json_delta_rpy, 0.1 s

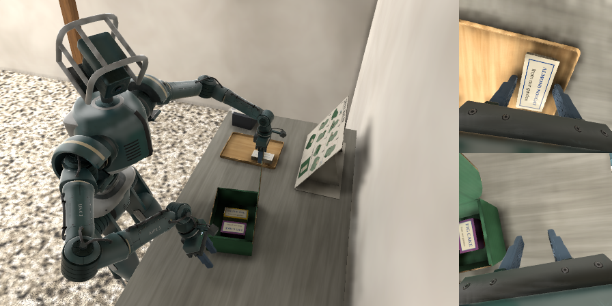R 447 -227 124, 45 4 -89, 10 -99 0, 46. L 487 458 24, 1 0 -100, -6 -100 0, 66. Base. Camera 678 -942 1136, -19 76 -62, 97 26 2

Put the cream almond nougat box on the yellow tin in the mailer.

{"left": {"position": {"x": 0.6, "y": -0.6, "z": -0.2}, "grip": 0.24}}
